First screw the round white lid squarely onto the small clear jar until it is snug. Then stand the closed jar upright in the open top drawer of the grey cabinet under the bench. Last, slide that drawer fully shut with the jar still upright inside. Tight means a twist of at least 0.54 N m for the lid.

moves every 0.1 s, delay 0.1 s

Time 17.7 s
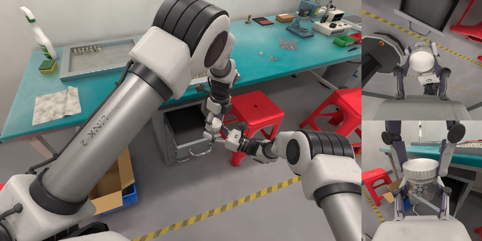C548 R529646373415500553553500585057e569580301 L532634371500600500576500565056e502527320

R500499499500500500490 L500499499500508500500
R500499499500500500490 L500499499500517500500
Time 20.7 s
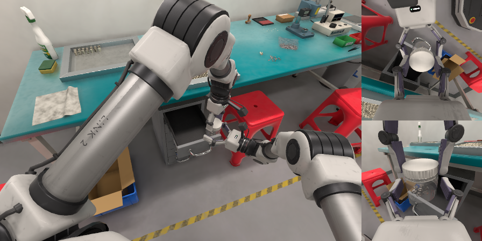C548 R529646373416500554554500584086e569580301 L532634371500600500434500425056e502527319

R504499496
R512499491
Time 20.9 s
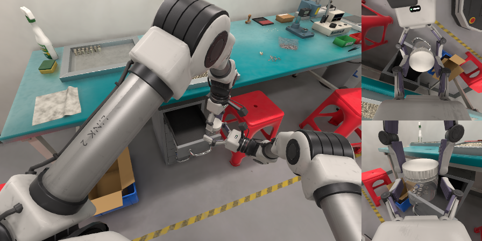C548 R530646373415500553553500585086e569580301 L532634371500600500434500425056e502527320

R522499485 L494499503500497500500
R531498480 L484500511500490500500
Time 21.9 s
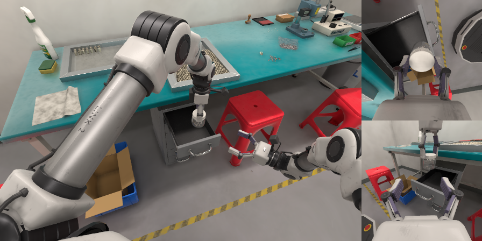C548 R553646358416500554554500584086e587575297 L518641392500600499503499400056e489537336

L493520521501467500500
L494523517501466500500
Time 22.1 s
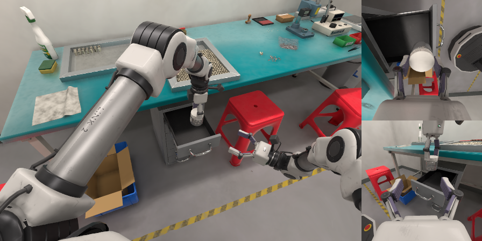C548 R553646358415500553553500585086e587575297 L517645396500600499526499403056e488542339

L496527513501466500500
L497531509501467500500
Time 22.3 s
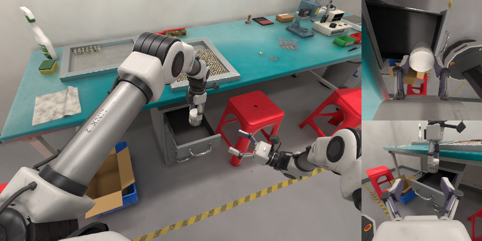C548 R553646358415500553553500585086e587575297 L516650400500600499548499412056e487548341

L498534505501467500500
L499537501501467500500
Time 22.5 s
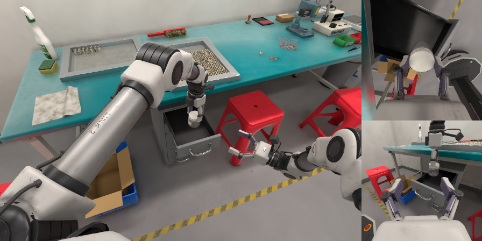C548 R553646358415500553553500585086e587575297 L515656402500600499566499425056e486555343

L500540499501468500500
L501542498501471500500
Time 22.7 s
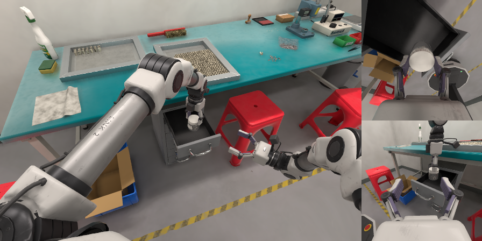C548 R553646358415500553553500585086e587575297 L515664402500600500582500442056e486561344

L501540498500478500500
L500537498500488500500
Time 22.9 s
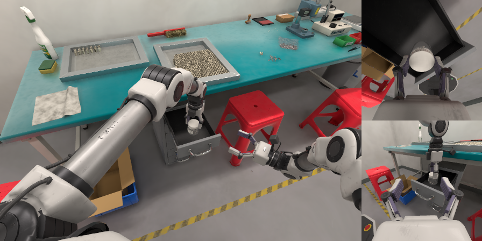C548 R553646358415500553553500585086e587575297 L515675402500600499592500462056e487574345

L500529499
L500521498501499499500
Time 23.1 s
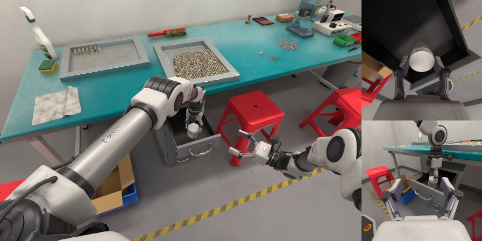C548 R553646358415500553553500585086e587575297 L515680402500600499594500465056e486578345

L500511498
L499504498501500500500
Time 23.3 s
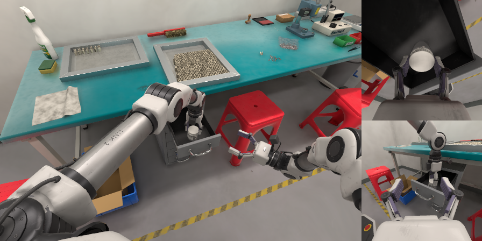C548 R553646358415500553553500585086e587575297 L515684402500600499594500466056e486583344

hold
hold
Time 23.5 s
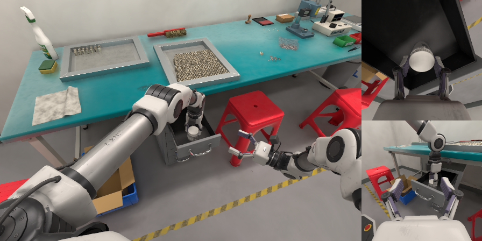C548 R553646358415500553553500585086e587575297 L515684402500600500594500466056e486584344

L500500498500500500524
hold
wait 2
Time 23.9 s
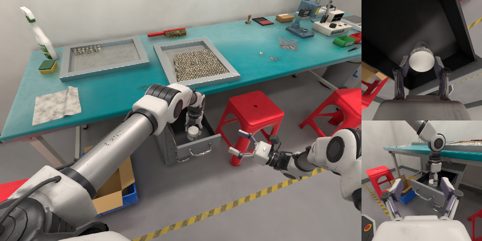C548 R553646358415500553553500585086e587575297 L515684402500600500594500466056e486584344

hold
hold
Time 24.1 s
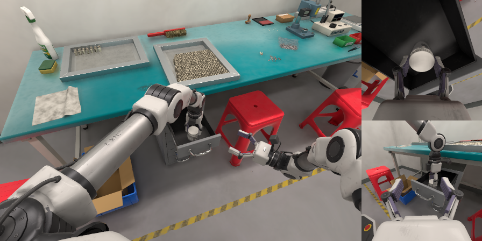C548 R553646358415500553553500585086e587575297 L515685402500600500594500466059e486584344

L499498499
hold
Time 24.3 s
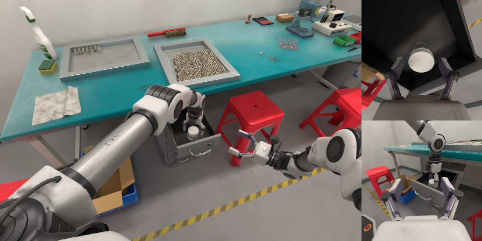C548 R553646358415500553553500585086e587575297 L515685402500600500594500466080e486584344

L499496499
L500487498
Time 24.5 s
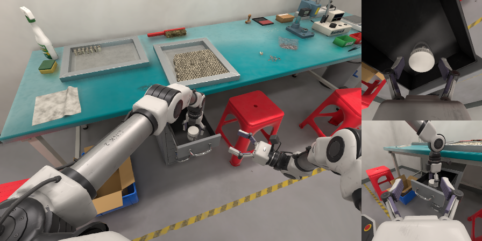C548 R553646358415500553553500585086e587575297 L515685402500600500594500466080e486584344

L500475498
L499461493
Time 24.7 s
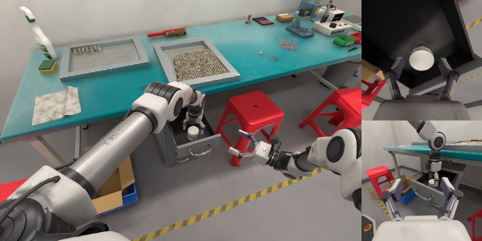C548 R553646358415500553553500585086e587575297 L515682402500600500594500466080e486582344

L497455486500500500475
L493464471502497497500
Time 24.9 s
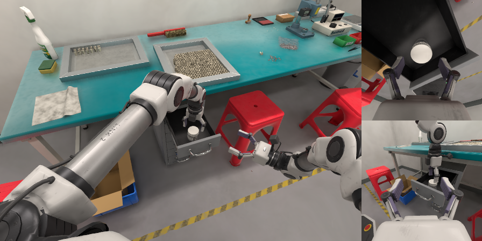C548 R553646358415500553553500585086e587575297 L515674401501600501594500466080e487573345

L490479456505494495460
L488491445508493494470
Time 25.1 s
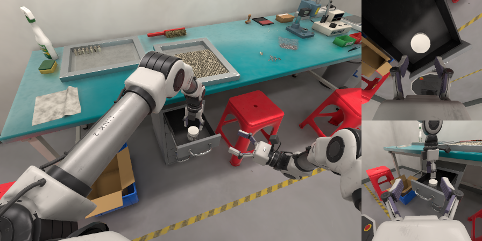C548 R553646358415500553553500585086e587575297 L514668395503600503595498468051e487560344

L487495442511493495473
L486497442514495498500
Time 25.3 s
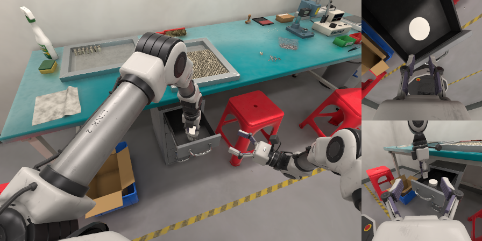C548 R553646358415500553553500585086e587575297 L511666384507599510596496473030e488548341

L486499444516498501478
L487509452516500501500
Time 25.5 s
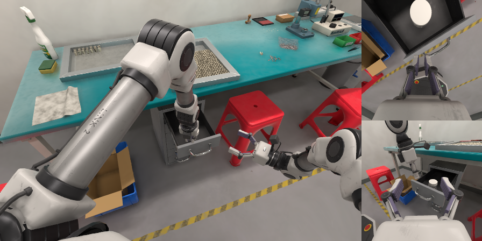C548 R553646358415500553553500585086e587575297 L509666373508597521597498475009e492540336

R500499499 L488522462515500501500
L491536482516497497500
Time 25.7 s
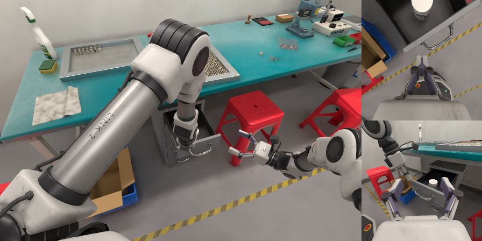C548 R553646358415500553553500585086e587575297 L506668364507594532597501475000e498539331

L494544501518495494500
L494535514514496494500
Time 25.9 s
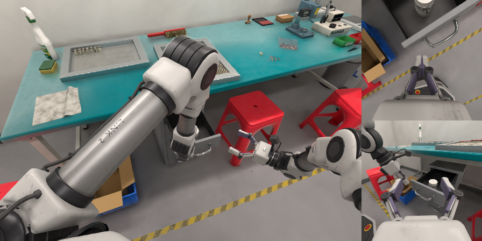C548 R553646358415500553553500585086e587575297 L504676361508590543597501478000e502546330

L492519520
L490506525504499499500
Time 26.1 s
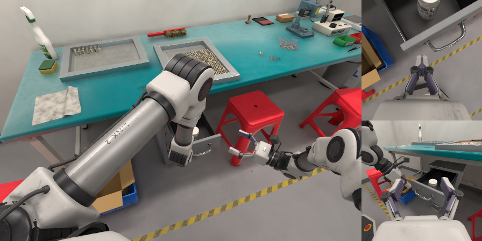C548 R553646358415500553553500585086e587575297 L503683364510586551598500480000e502557333

L489502529504499499500
L487501536507500499500
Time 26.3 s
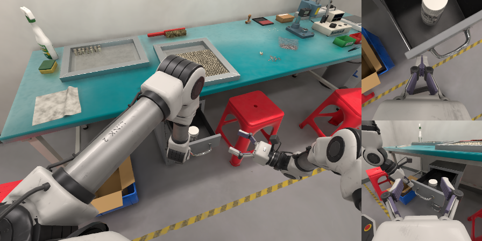C548 R553646358415500553553500585086e587575297 L501684369511584552598500480000e498559337

L484501542510500498500
L483501545512500498500
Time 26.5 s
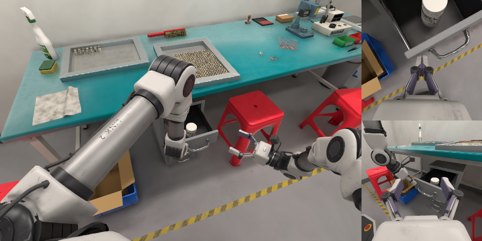C548 R553646358415500553553500585086e587575297 L498685379512580558598500480000e490562343

L483501545512500498500
L483500544510499498500
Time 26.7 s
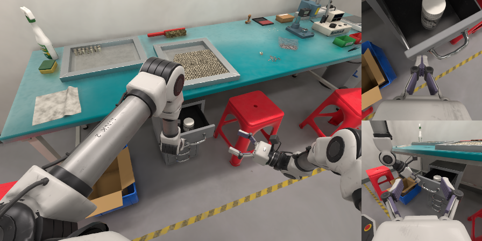C548 R553646358415500553553500585086e587575297 L496685386513577563598500480000e487564344

L483500544509499498500
L483500544508500499500
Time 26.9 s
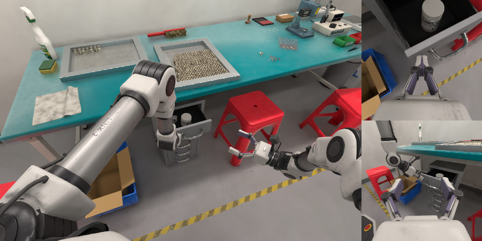C548 R553646358415500553553500585086e587575297 L492685395514572568598500481000e481567347

L483499543508500499500
L483499543508500499500
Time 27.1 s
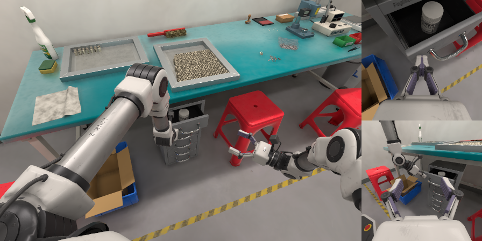C548 R553646358415500553553500585086e587575297 L489686404514568572598500480000e476570350

L484499543507500499500
L486499537505499499500
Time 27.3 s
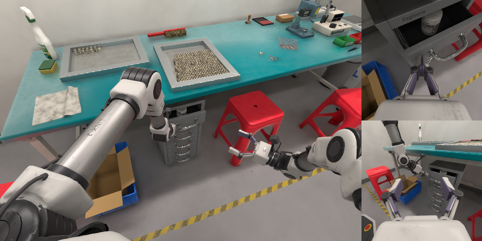C548 R553646358415500553553500585086e587575297 L486686413515564575598500480000e472574351

L489499530504499499500
L492499521
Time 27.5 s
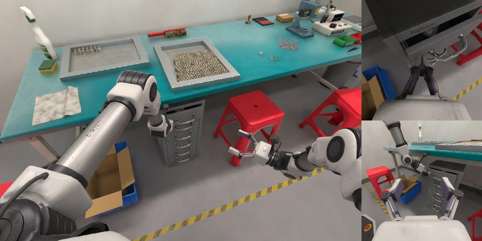C548 R553646358415500553553500585086e587575297 L483686420515562577598500481000e468577352

L494498515
L495498511
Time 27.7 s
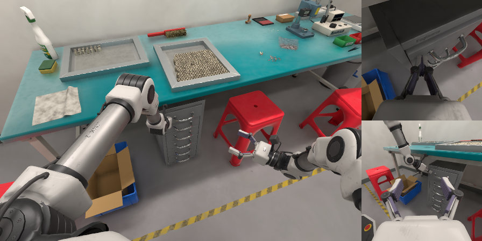C548 R553646358415500553553500585086e587575297 L481686425515561578598500481000e466580352

L495498510
L497498507
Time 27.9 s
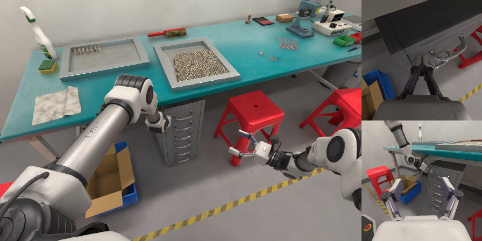C548 R553646358415500553553500585086e587575297 L480686427516561578598500480000e465581353

hold
hold
